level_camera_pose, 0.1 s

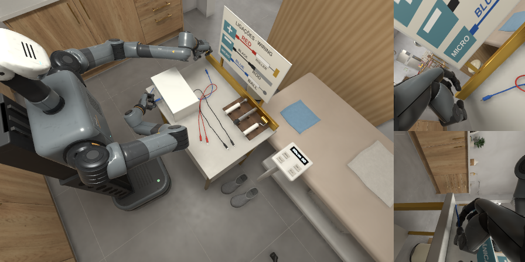R -247 993 625, 65 65 40, -35 -20 91, 0, tips 17 37 107, 24 52 109, 6 44 67, -13 42 59. L 35 883 870, -5 98 20, -84 7 -54, 10, tips 18 -28 107, 26 -65 109, 6 -44 75, -13 -40 67. Base. Camera 1827, 0 92 40, 100 0 0
R438748406565565540465480591000t500500500i500500500m500500500r500500500 L509721468495598520416507446010t500500500i500500500m500500500r500500500 B500500500

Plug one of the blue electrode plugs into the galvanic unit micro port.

R439748406565565539465480592000t501505499i500495498r500500502
